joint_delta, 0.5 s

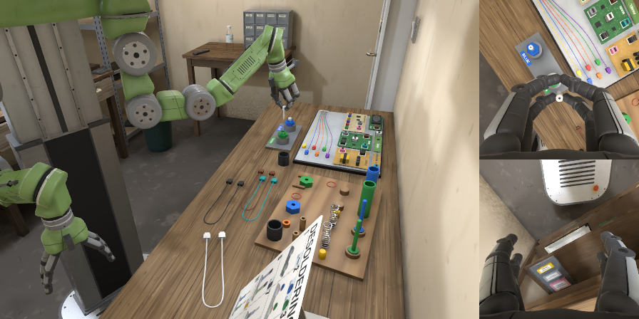R joints -15 -55 55 111 121 146 51, 272 -145 795, 0 0 -100, 9 100 0, 126, tips 18 -74 147, 18 74 147, -18 74 147, -18 -74 147. L joints 68 -2 76 55 120 142 -134, 249 679 980, 5 34 -94, 99 -14 0, 0, tips 18 7 144, 18 -5 143, -18 -11 146, -18 13 146. Torso joints 643. Base. Camera 959 -232 1427, -63 58 -51, 69 72 -3

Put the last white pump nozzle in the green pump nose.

R500494511498493509493500 L524509405540561414567500t500499501i500501499m500509497r500491496 T496 B500500500
